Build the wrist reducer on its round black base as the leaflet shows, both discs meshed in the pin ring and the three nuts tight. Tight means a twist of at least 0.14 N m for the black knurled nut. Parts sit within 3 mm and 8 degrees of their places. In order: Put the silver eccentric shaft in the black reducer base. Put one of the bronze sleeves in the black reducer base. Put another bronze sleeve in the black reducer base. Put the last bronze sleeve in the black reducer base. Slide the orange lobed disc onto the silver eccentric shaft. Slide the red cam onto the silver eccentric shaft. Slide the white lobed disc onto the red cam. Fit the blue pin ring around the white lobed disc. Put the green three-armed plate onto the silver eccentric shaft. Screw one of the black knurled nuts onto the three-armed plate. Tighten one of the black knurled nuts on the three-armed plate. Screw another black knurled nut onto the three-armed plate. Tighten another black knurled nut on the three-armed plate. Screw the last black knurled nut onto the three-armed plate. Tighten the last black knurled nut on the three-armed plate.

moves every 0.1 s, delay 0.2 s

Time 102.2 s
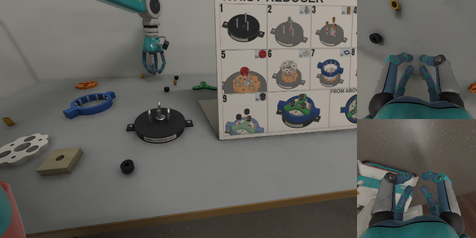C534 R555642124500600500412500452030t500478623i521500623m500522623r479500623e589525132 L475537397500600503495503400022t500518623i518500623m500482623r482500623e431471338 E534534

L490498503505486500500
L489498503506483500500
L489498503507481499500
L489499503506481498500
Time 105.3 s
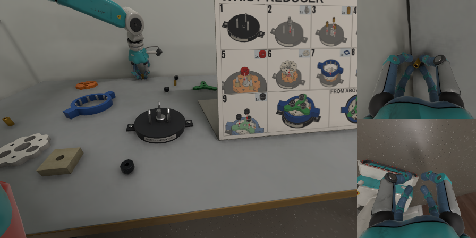C534 R555642124500600500412500452030t500478623i521500623m500522623r479500623e589525132 L458545407496594534578524442022t500518623i518500623m500482623r482500623e416472335 E534534

hold
Lt500495501m500504500
hold
Lt500495500
Lt500494499m500504500
hold
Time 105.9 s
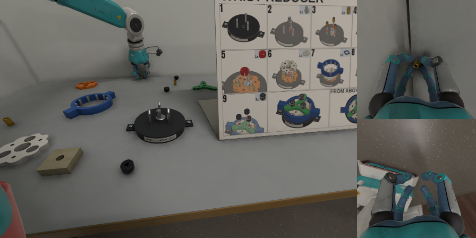C534 R555642124500600500412500452030t500478623i521500623m500522623r479500623e589525132 L458545407496594534578524442015t500514624i518500623m500485623r482500623e416472335 E534534

Lm500504500
Lt500497499
Lt500495498m500504500
Lt500494498
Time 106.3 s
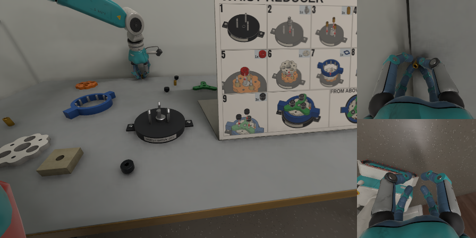C534 R555642124500600500412500452030t500478623i521500623m500522623r479500623e589525132 L458545407496594534578524442010t500510624i518500623m500487624r482500623e416472335 E534534

hold
Lt500496498m500506498
Lt500498498
Lt500502500
